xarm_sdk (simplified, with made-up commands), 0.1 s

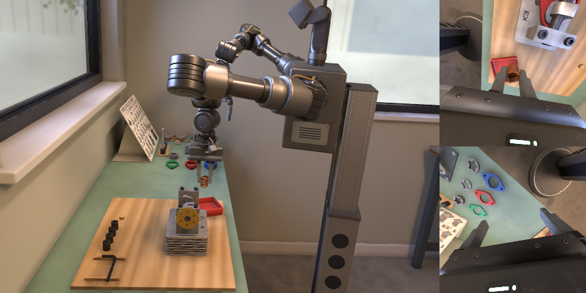R 446 -219 1145, 0 0 -100, -92 40 0, 110. L 379 243 1026, -1 1 -100, 96 27 0, 27. Base. Camera 88 1431 1533, 19 -93 -30, -97 -22 6
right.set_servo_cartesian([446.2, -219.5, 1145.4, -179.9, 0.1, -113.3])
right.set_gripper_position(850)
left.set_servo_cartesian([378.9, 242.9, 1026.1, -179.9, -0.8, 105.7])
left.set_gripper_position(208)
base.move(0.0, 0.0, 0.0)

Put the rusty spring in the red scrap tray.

right.set_servo_cartesian([446.0, -218.5, 1145.6, -179.9, 0.1, -113.3])
left.set_servo_cartesian([379.6, 197.0, 974.7, -179.9, -0.2, 105.7])
left.set_gripper_position(113)
